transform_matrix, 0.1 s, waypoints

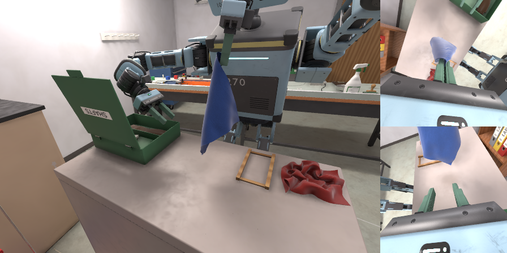R 468 -203 170, 1 80 -60, 100 0 1, 43. L 479 14 373, 4 -16 -99, -97 -26 0, 2. Base. Camera 943 169 420, -78 -45 -44, -48 88 -5
right matrix: -0.003 1.000 0.007 0.468 0.601 -0.004 0.800 -0.203 0.800 0.007 -0.601 0.170; gripper: 0.043
left matrix: 0.252 -0.967 0.042 0.479 -0.953 -0.255 -0.162 0.014 0.168 0.001 -0.986 0.373; gripper: 0.002
base: 0.000 0.000 0.000

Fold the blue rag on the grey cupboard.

right matrix: -0.002 1.000 0.006 0.468 0.583 -0.003 0.812 -0.203 0.812 0.005 -0.583 0.172; gripper: 0.046
left matrix: 0.387 -0.920 0.065 0.478 -0.907 -0.392 -0.155 0.015 0.168 0.001 -0.986 0.372
